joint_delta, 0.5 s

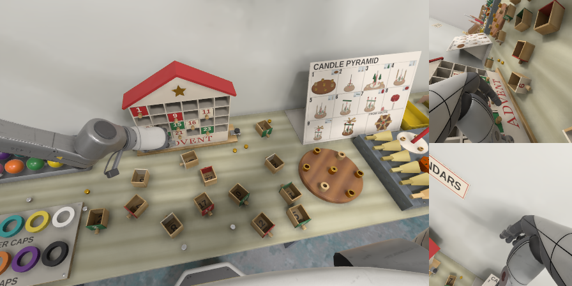R joints 84 76 -31 91 -98 103 -149, 579 -325 581, 0 0 -100, 100 0 0, 104, tips 9 -10 133, 25 112 135, 7 113 135, -11 113 131. L joints 82 55 -122 113 -23 -20 67, 569 91 93, 53 1 -85, -1 100 0, 38, tips 13 -14 134, 17 -88 135, 7 -47 80, -11 -44 71. Torso joints 748. Base. Camera 129 -14 658, 59 -11 -80, -18 -98 0

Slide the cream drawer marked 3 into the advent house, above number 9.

L587506445473607732526501t500500500i500500500m500500500r500500500 B500500500
